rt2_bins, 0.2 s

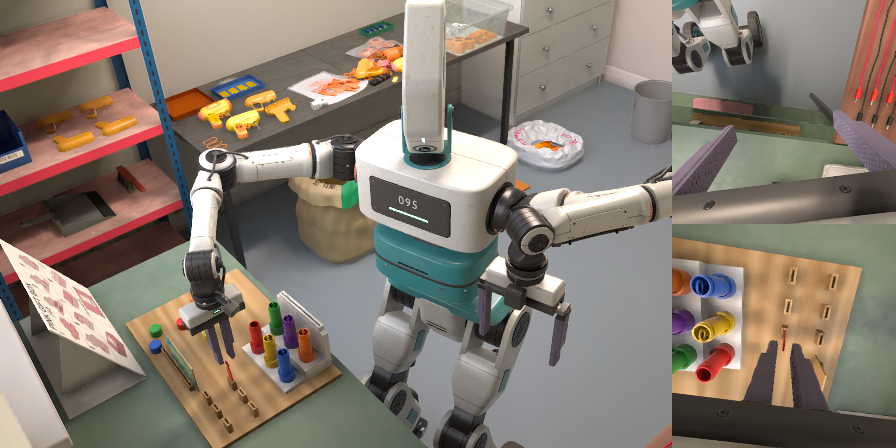R 527 -247 120, 0 0 -100, 96 -28 0, 18. L 289 333 285, 0 0 -100, 0 100 0, 128. Base. Camera 1161 690 1259, -60 -53 -60, -61 79 -9

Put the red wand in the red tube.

0 128 128 121 128 128 128 220 128 128 128 128 128 128 0 128 128 128
